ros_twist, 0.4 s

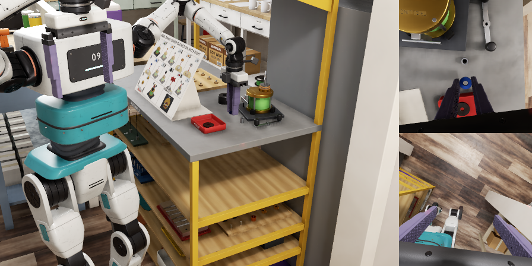R 385 -215 390, 0 0 -100, 0 -100 0, 128. L 245 541 59, 0 0 -100, 93 -36 0, 26. Base. Camera 1231 -768 727, -60 68 -43, 75 67 1

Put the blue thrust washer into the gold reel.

right_twist: {linear: {x: 0.000, y: 0.000, z: 0.000}, angular: {x: 0.00, y: 0.00, z: 0.00}}
right_gripper: {position: 0.128}
left_twist: {linear: {x: 0.009, y: 0.102, z: 0.206}, angular: {x: 0.00, y: 0.00, z: 0.00}}
left_gripper: {position: 0.000}
cmd_vel: {linear: {x: 0.000, y: 0.000}, angular: {z: 0.000}}
